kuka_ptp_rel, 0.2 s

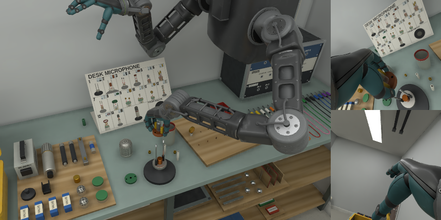R joints 36 15 -29 128 -6 -67 44, 583 -62 629, 76 31 -57, 61 -7 79, 96, tips 15 -12 123, 21 106 124, 4 106 125, -13 107 122. L joints 47 56 -77 120 65 -46 -11, 389 96 232, 0 0 -100, -31 95 0, 45, tips 15 -15 125, 21 -75 125, 4 -75 125, -12 -68 122. Torso joints 603. Base. Camera 734 885 1009, -33 -71 -62, -91 41 2

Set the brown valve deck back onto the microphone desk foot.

L: PTP_REL {A1 -1.23, A2 0.94, A3 -0.43, A4 -1.63, A5 1.03, A6 2.04, A7 -2.97}
L: GRIP(30.6)
